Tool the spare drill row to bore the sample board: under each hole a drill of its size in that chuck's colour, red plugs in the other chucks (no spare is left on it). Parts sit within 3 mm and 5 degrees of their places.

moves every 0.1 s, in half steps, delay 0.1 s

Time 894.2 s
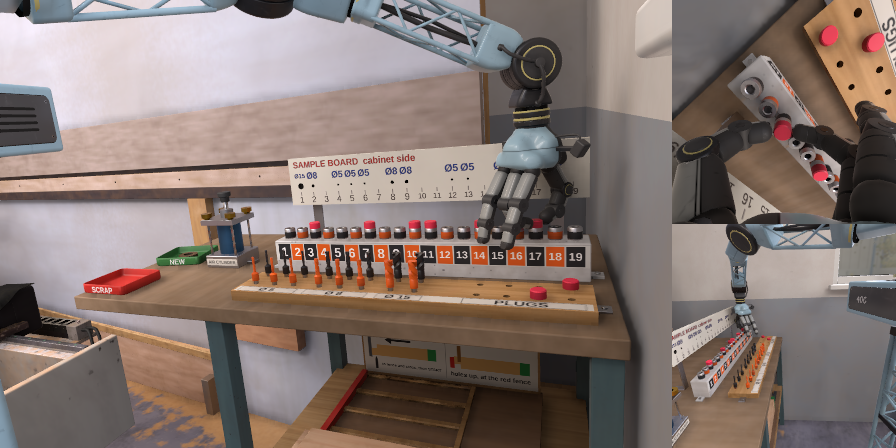C512 R590555464503600501410503457027t500472658i530602673m500523660r470597675e482440462

R501476478500508500500t500498500i500515489m500504500r500521487
R500486456498516500500i500512490r500515489
R501504434496522499500t500501500i500510492r500510492
R500520421496526498500t500501500r500504496
R499532417496528499500r500505496
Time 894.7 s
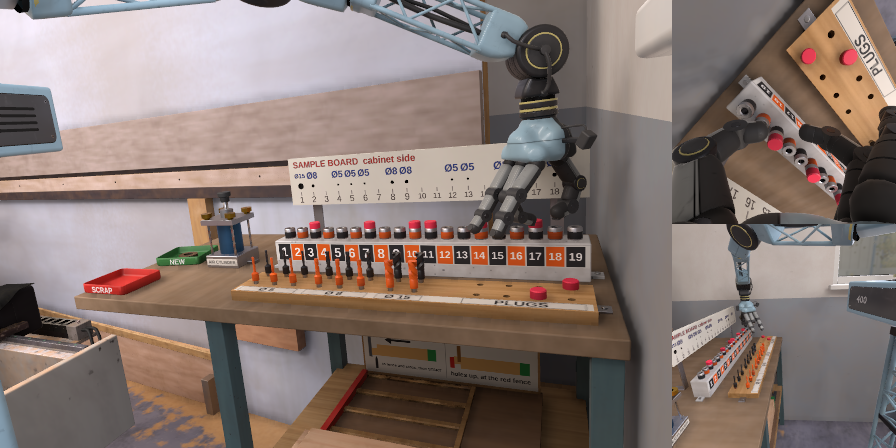C512 R590553454503600499405503469037t500468658i530623658m500529660r470620661e482436461

R499538417496530499500e512522487
R498542423494530499500e511532491
R499544431494528499500
R498540451496524499500
R500536470496520499500
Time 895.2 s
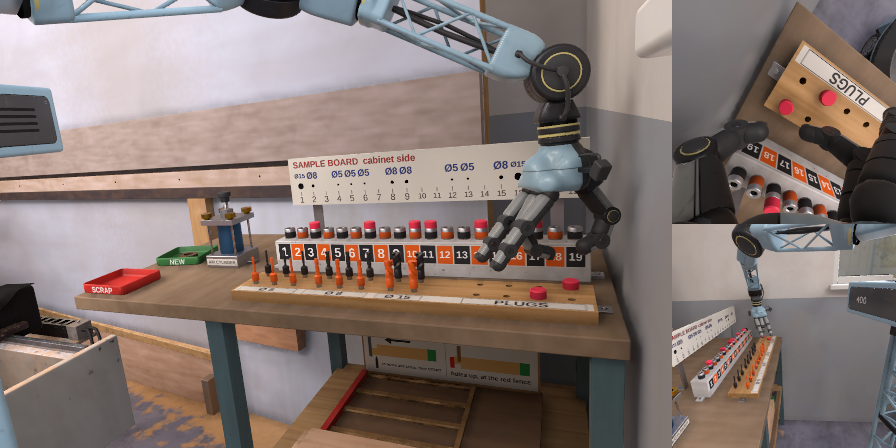C512 R590563434503600495400503494037t500469658i530624657m500529660r470625657e485441457

R500528488
R500518498498504500500
R498510500
R498504500
hold
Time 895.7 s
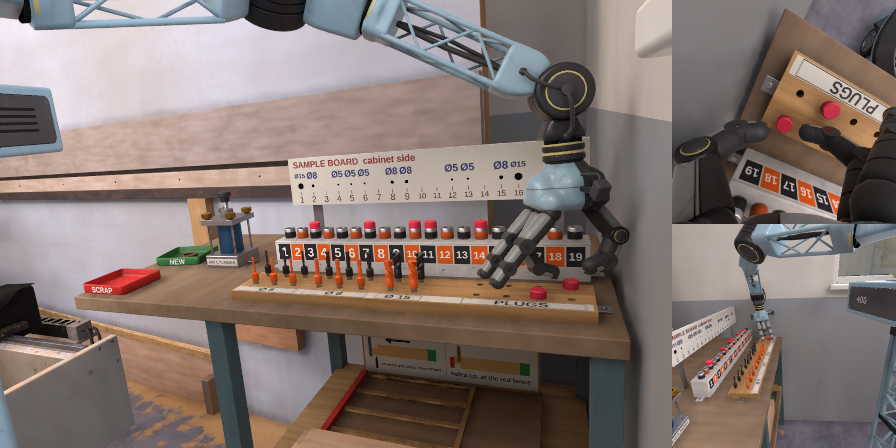C512 R590569432503600493400503502037t500469658i530624657m500529660r470625657e487446456

R500500500
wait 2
R500510500t500502500m500499500
R500520502t500505500m500495500
R500524502
R500520500t500504500m500495500
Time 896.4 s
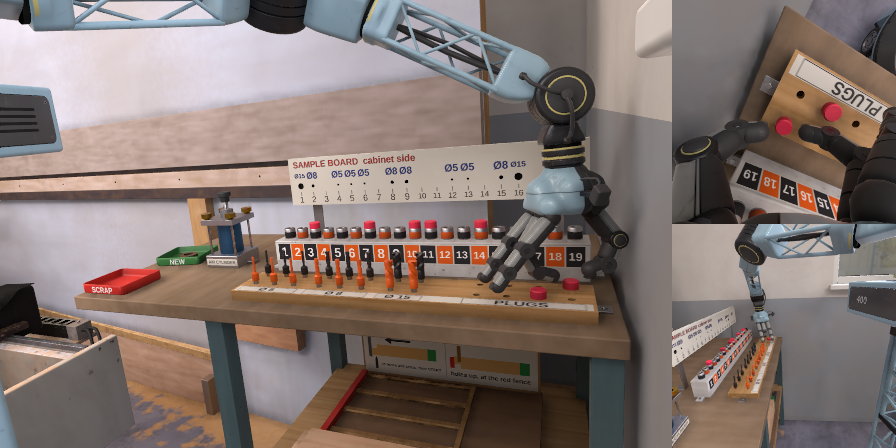C512 R590571432503600493400503501034t500471658i530624657m500527660r470625657e487448456

R500514498t500503500m500495500
Rm500495500
Rt500503500m500495500
Rt500503500m500500501
Rt500501500m500501500
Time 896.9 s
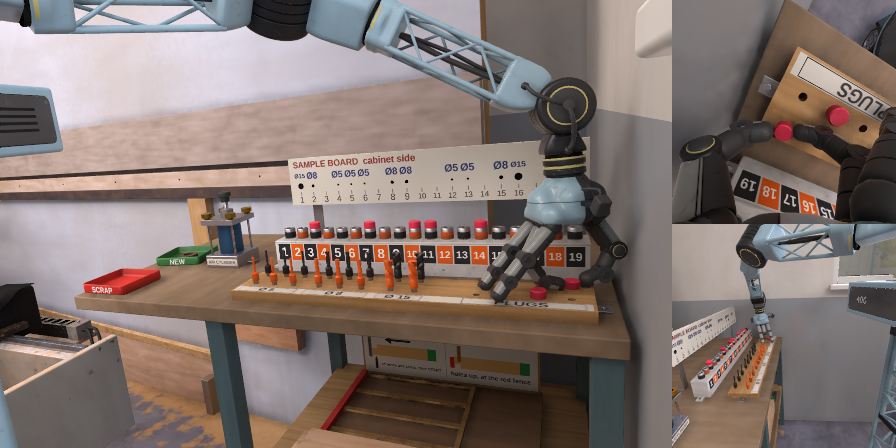C512 R590574432502600493400502501022t500475658i530624657m500520660r470625656e488450455

R500498502t500504497i500497502m500491495r500497503
R498482502t500510494i500493506m500481490r500493506
R499460504t500514492i500492506m500475486r500493506
R510436517500492500500i500492506m500477487r500492506
R521426537498484500500t500515493i500492506m500477488r500492506
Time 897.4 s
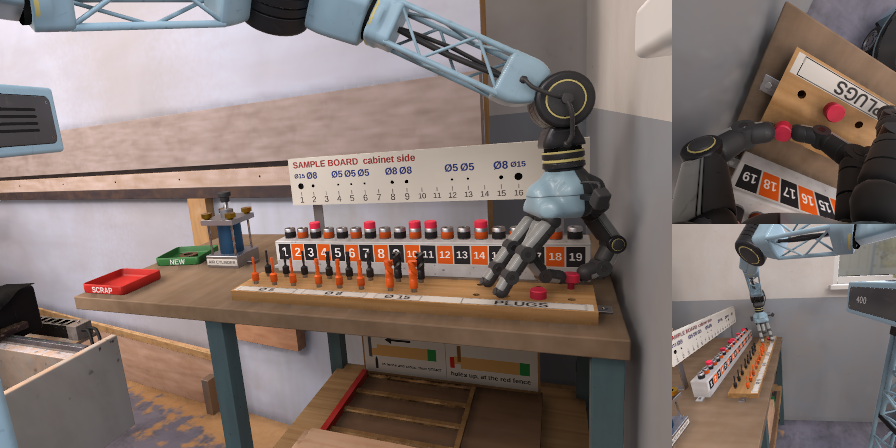C512 R590570432503600493400503501017t500477657i530619662m500518658r470620661e487447456

R533426557498476500500i500492505r500492506
R539434570496474499500i500492505m500477487r500492505
R545440574496472499500i500492505r500492505
R543450576498472500500i500492505r500492505e507522491
R536470565498476498500i500492505r500492505
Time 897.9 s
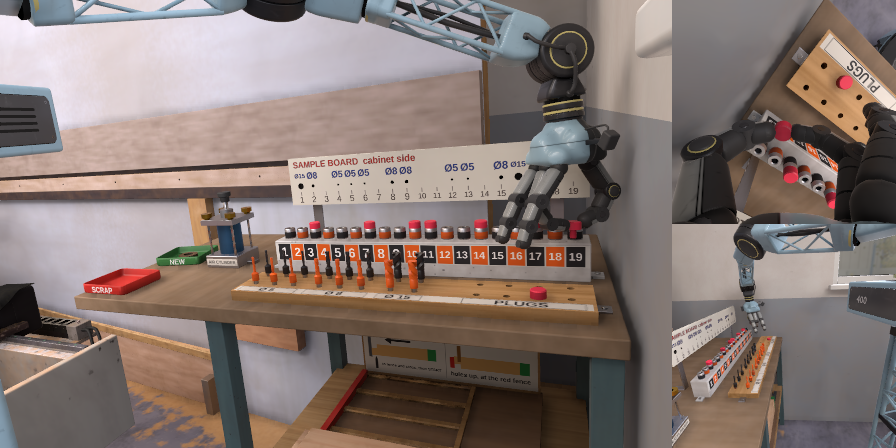C512 R598552447504600491402503481017t500478657i530607670m500518659r470608669e486443456

R528492550498480498500i500491504r500492504
R517508528500488500500
R507514511
R502512500i500499501r500496502
R500506500502500498500
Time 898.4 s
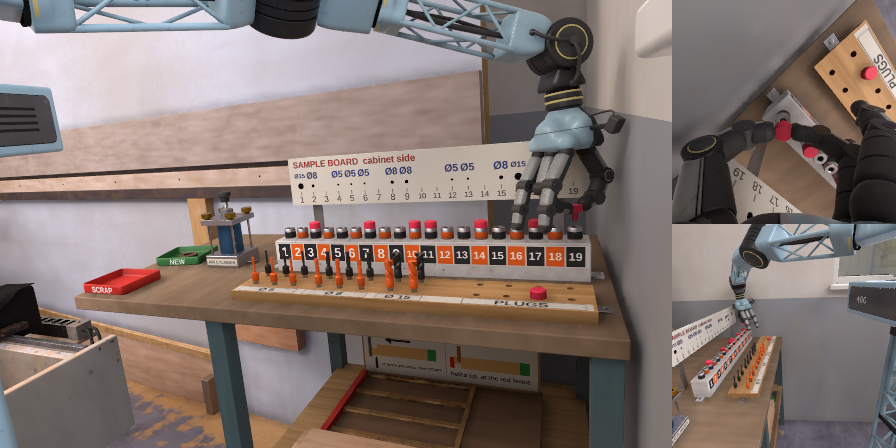C512 R604550458506599491406502467017t500478657i530595676m500518659r470598675e489451452

hold
hold
hold
hold
R500504500502500498500
R500508502
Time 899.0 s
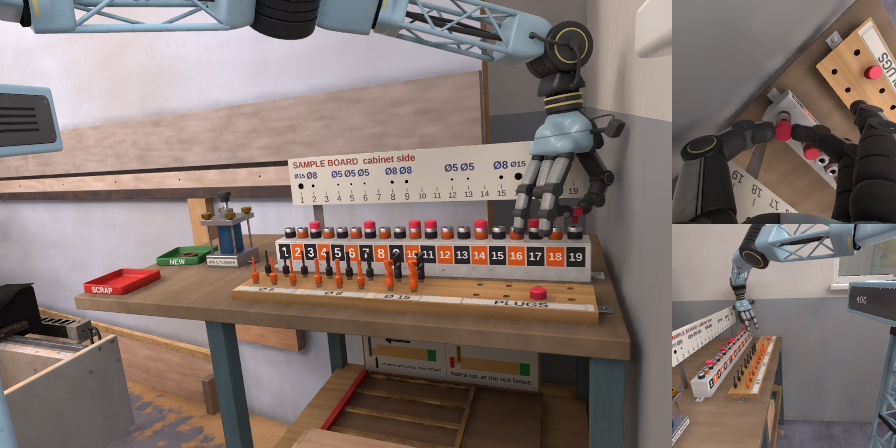C512 R604551458506599491406503467017t500478657i530595676m500518659r470594677e489451453

R500510502502500498500
R500510502
R500510500504500499500
R498512498506500497500
R498512498508500497500
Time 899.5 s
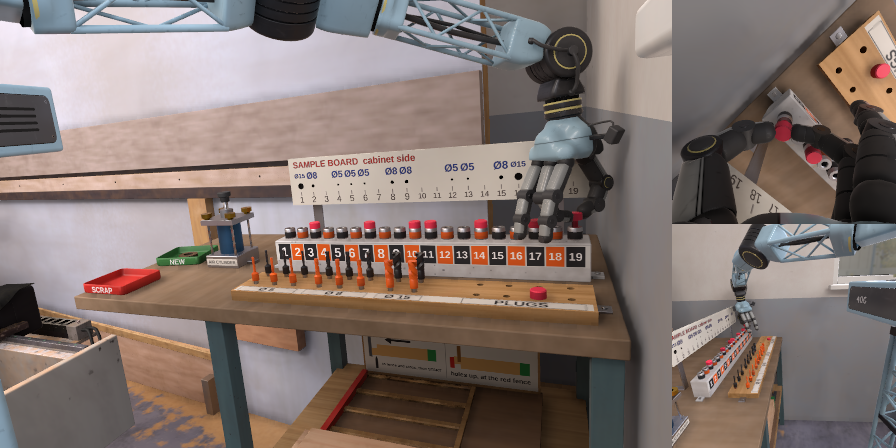C512 R605553458507600494406505467017t500478657i530595676m500518659r470594677e489451453

R498510498508498497500
R500508498506500497500
hold
hold
hold
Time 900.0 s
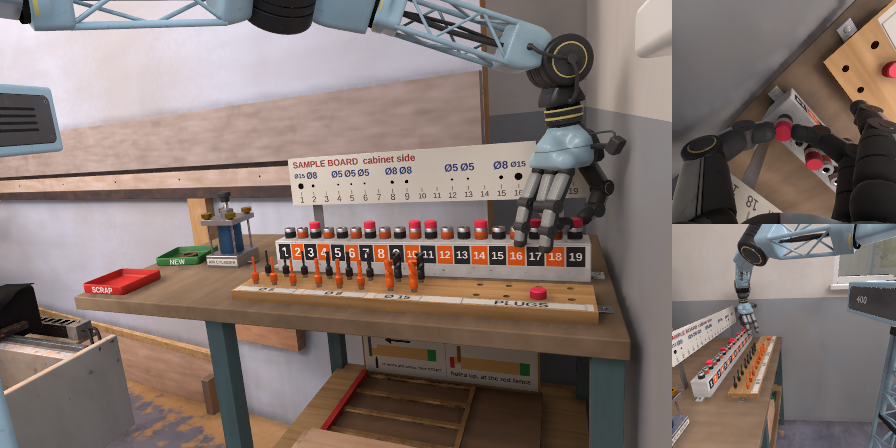C512 R604556458510599500406509468017t500478657i530595676m500518659r470594677e488448453

Rm500478487
Rt500507497m500488495
R500502500t500499500m500499500
Rm500499500
Rm500501500
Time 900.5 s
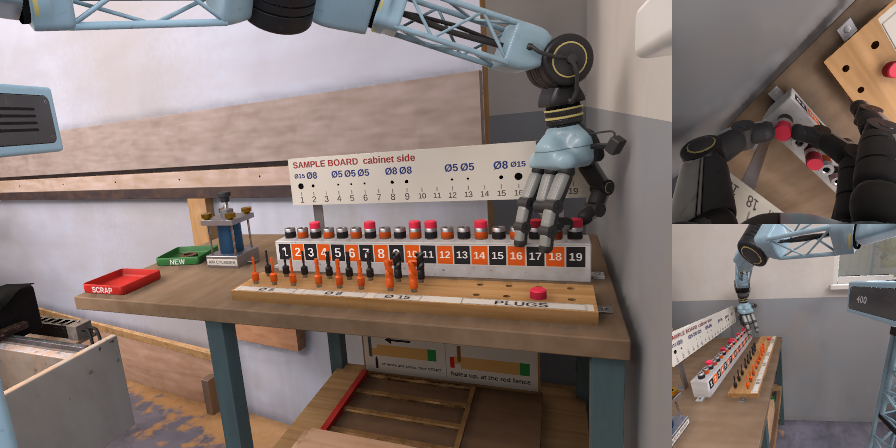C512 R605556458510599499406509467019t500476658i530595676m500518659r470594677e488448453

Rt500500499
Rt500499499m500501500
R498498500t500495500i500504498m500506500r500504498
R498494500t500491502i500516491m500511501r500517491
R500482500t500493501i500522487r500520488
R494470497500498500500t500497500i500519488m500505501r500520487
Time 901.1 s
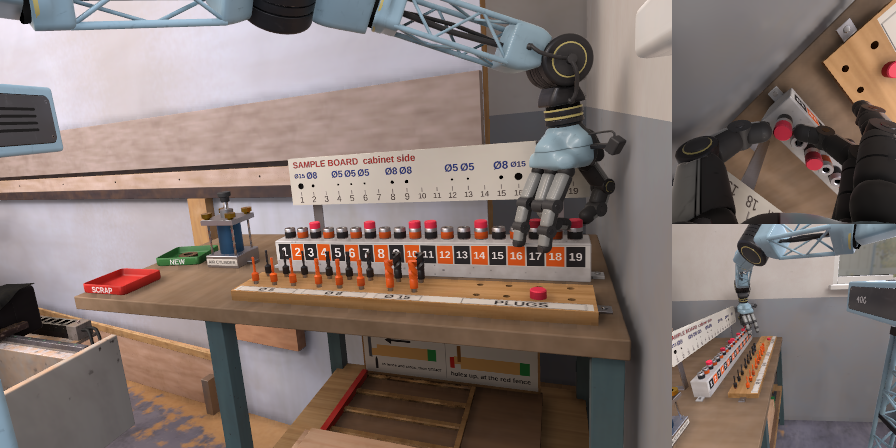C512 R604556458510600500406509468030t500471658i530600674m500524659r470600674e488448453

R478460485500494502500t500500499i500514490m500501500r500514490
R457454472499490506500i500508493r500510492
R437456458499486510500t500501500i500505495
R426462450498484512500i500503497r500503497
R420472447498482512500
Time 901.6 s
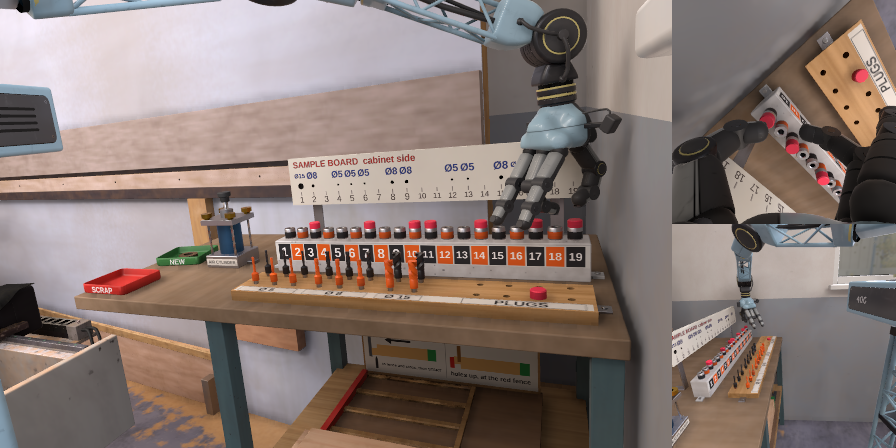C512 R597546452507600500408506461037t500469657i530622659m500529660r470622660e484434457

R424476450496482512500r500504496e474442513
R437480456496484512500e479458509
R452486468497486510500
R467492476
R480496485
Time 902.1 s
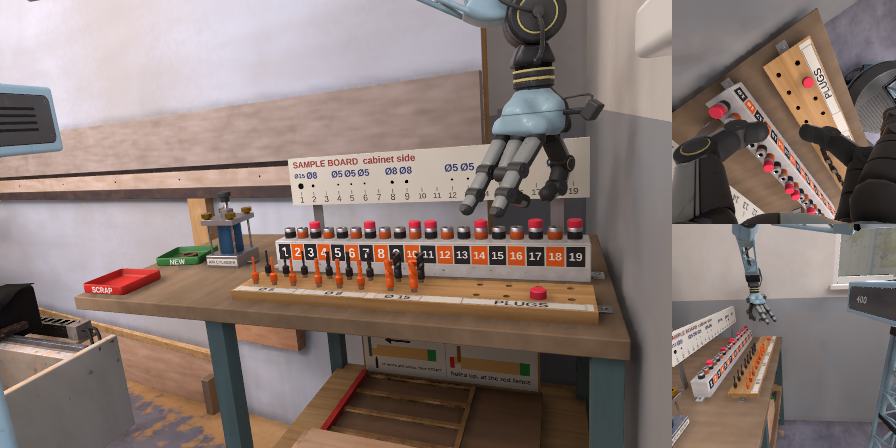C512 R579540441499600499415499448037t500469658i530624657m500529660r470622660e478419460

R491498493
hold
R500498500
hold
hold
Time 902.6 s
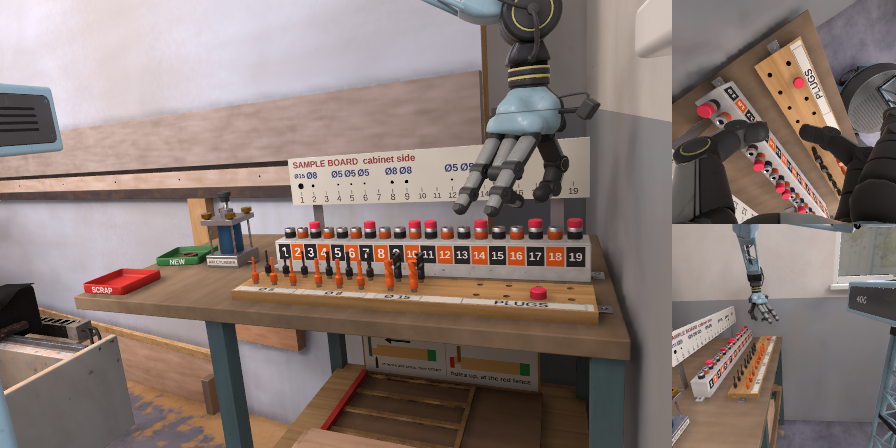C512 R577540439498600498415497447037t500469658i530624657m500529660r470622660e477417460

hold
Rt500498503m500502503
Rt500486513m500515513
Rt500464520m500537519
Rt500451516m500546515
Rt500457507m500539506
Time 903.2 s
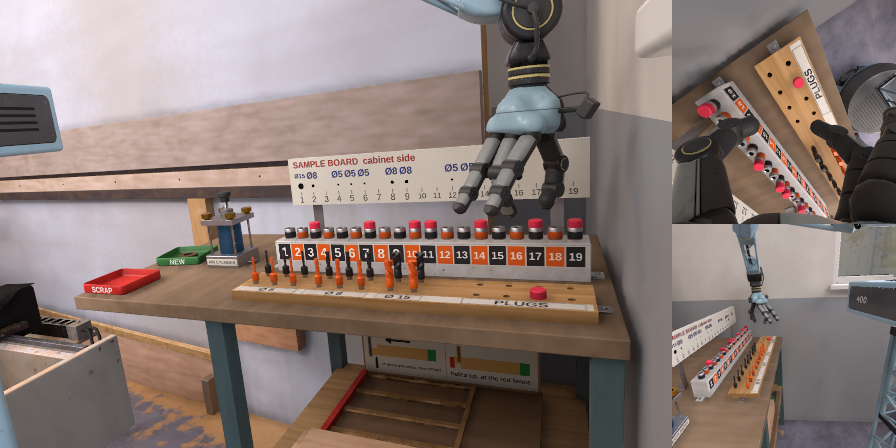C512 R577540439498600498415497447085t500447675i530624657m500555677r470622660e477417460

Rt500474500m500523500
Rt500485497m500513498
hold
hold
R498496502t500501499m500497499r500503497
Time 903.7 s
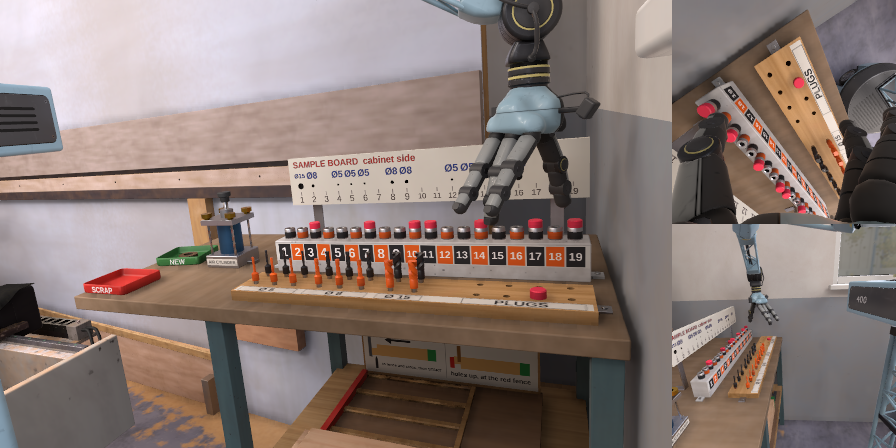C512 R577540439498600498415497447152t500409677i530624657m500590679r470622660e477417460

R494492503t500505499m500493499
R485490506t500508499m500491499
R479492509502498502500t500510500m500491500
R472496513t500510500m500490500
R466498514502500502500t500509500m500490500
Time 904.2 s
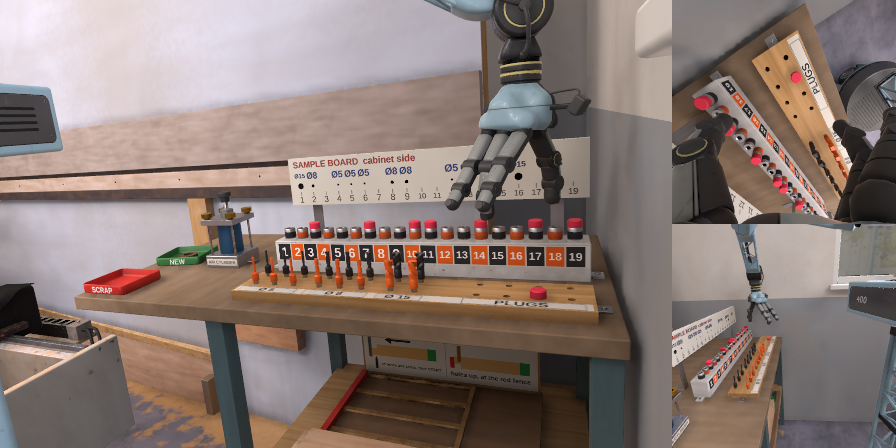C512 R573538440497600499416497447136t500419676i530624657m500578678r470621660e475415461

R459500517504500502500t500507500m500489500
R455500520504500502500t500506500m500489500
R453504522t500506499m500489500
R451508522502500502500t500507499m500489500
R449508524504500502500t500508499m500489500
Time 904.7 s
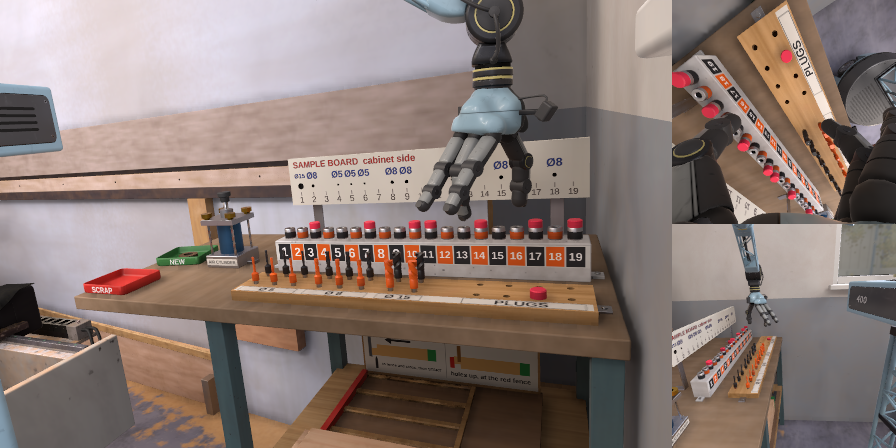C512 R562539445496600501415497447109t500429676i530624657m500561678r470621660e470409464

R451508520503500504500t500508500m500489500
R451508520503500504500t500509500m500489500
R453508524504500502500t500509500m500488500e478486515
R451510522504500502500t500510500m500488500e478488515
R451512522504500502500t500509500m500488500
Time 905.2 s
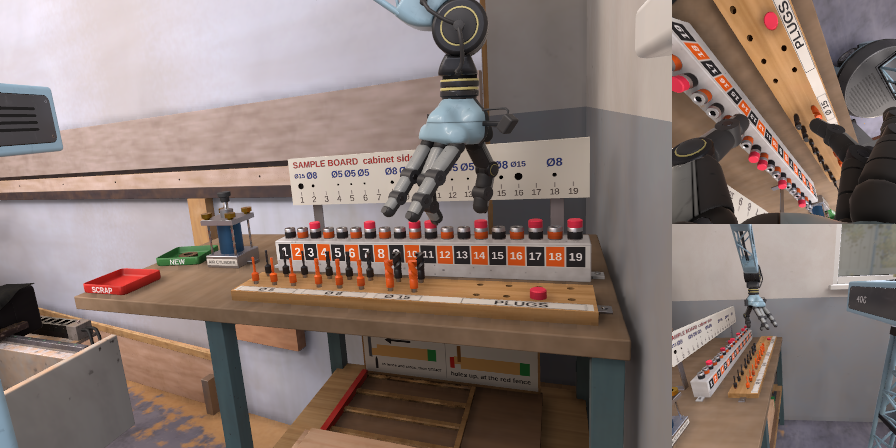C512 R550541451494600505415497447080t500441676i530624657m500544678r470621660e463404468

R453514522503500504500t500509500m500488500
R453512520503500504500t500510500m500488500
R453514520504500502500t500511500m500489500
R453514522504500502500t500512500m500495500
R453516522504500502500t500512500m500496500
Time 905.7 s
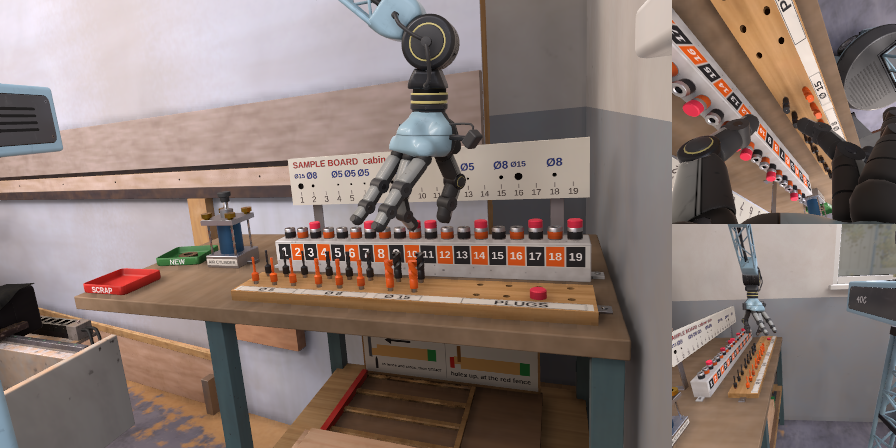C512 R537545457492599508416497447049t500455676i530624657m500527678r470621660e458400470

R455518518504500502500t500512500
R462520515504500502500t500512500
R468520514504500502500t500502499m500496499
R479520509504500502500t500508498i500496504m500484495r500501499
R489520505t500502500i500501500m500501500r500504496
